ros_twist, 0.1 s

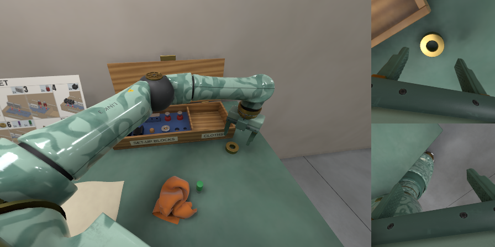R 298 -285 1107, 0 0 -100, 0 -100 0, 110. L 562 6 943, -1 2 -100, -13 -99 -2, 80. Base. Head 26 43. Camera 154 36 1345, 66 32 -68, 43 -90 0

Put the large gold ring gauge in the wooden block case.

right_twist: {linear: {x: 0.000, y: 0.000, z: 0.000}, angular: {x: 0.00, y: 0.00, z: 0.00}}
right_gripper: {position: 0.110}
left_twist: {linear: {x: 0.002, y: -0.001, z: -0.048}, angular: {x: -0.04, y: -0.01, z: 0.00}}
left_gripper: {position: 0.080}
cmd_vel: {linear: {x: 0.000, y: 0.000}, angular: {z: 0.00}}
head: {pan: 0.00, tilt: 0.00}
